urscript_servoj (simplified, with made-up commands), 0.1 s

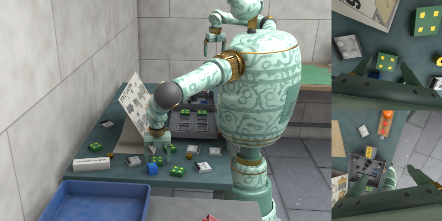R joints 127 71 -113 105 -117 116 -156, 419 -398 309, 1 0 -100, -50 -87 -1, 110. L joints 81 85 -120 126 78 -67 16, 264 384 26, 0 0 -100, -80 -61 0, 80. Torso joints 398. Base. Camera -505 1415 792, 53 -75 -39, -82 -58 0
right: servoj([2.2099, 1.2436, -1.9659, 1.8369, -2.0457, 2.0272, -2.7279])
right: rq_move(0)
left: servoj([1.4112, 1.4836, -2.0889, 2.2058, 1.3697, -1.1721, 0.2831])
left: rq_move(70)
set_torso([0.398])
set_base([0.000, 0.000, 0.0000])

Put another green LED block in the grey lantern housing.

left: servoj([1.4105, 1.4819, -2.0887, 2.2037, 1.3701, -1.1711, 0.2825])
left: rq_move(162)
set_base([0.000, 0.000, 0.0002])
